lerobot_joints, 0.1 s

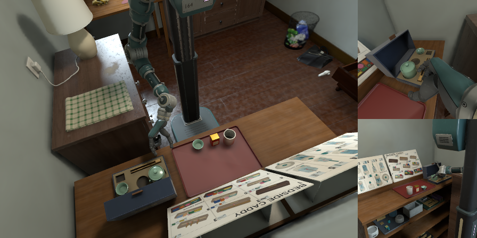R joints -17 20 -10 99 -42 -53 139, 446 -311 99, 72 6 -69, 10 -100 1, 43, tips 15 7 124, 15 86 126, 7 43 74, -10 41 66, -21 39 60. Torso joints 900. Base. Camera 884 -289 902, -58 10 -81, 33 94 -11
{"j1.pos": -17.5, "j2.pos": 19.8, "j3.pos": -9.6, "j4.pos": 98.7, "j5.pos": -41.6, "j6.pos": -52.8, "j7.pos": 139.1, "grip.pos": 45, "thumb_x.pos": 15.2, "thumb_y.pos": 7.0, "thumb_z.pos": 123.9, "index_x.pos": 14.8, "index_y.pos": 86.4, "index_z.pos": 125.5, "middle_x.pos": 6.6, "middle_y.pos": 43.2, "middle_z.pos": 73.6, "ring_x.pos": -9.7, "ring_y.pos": 40.7, "ring_z.pos": 65.7, "little_x.pos": -21.1, "little_y.pos": 38.9, "little_z.pos": 59.7, "t1.pos": 900.4, "forward.pos": 0.0, "left.pos": 0.0, "turn_left.pos": 0.0}

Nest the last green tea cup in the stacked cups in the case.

{"j1.pos": -19.0, "j2.pos": 19.7, "j3.pos": -14.5, "j4.pos": 101.5, "j5.pos": -42.8, "j6.pos": -50.8, "j7.pos": 136.7, "grip.pos": 45, "thumb_x.pos": 15.2, "thumb_y.pos": 7.1, "thumb_z.pos": 123.9, "index_x.pos": 14.8, "index_y.pos": 86.9, "index_z.pos": 125.5, "middle_x.pos": 6.7, "middle_y.pos": 43.2, "middle_z.pos": 73.6, "ring_x.pos": -9.7, "ring_y.pos": 40.8, "ring_z.pos": 64.9, "little_x.pos": -20.8, "little_y.pos": 38.8, "little_z.pos": 59.8, "t1.pos": 900.2, "forward.pos": 0.0, "left.pos": 0.0, "turn_left.pos": 0.0}
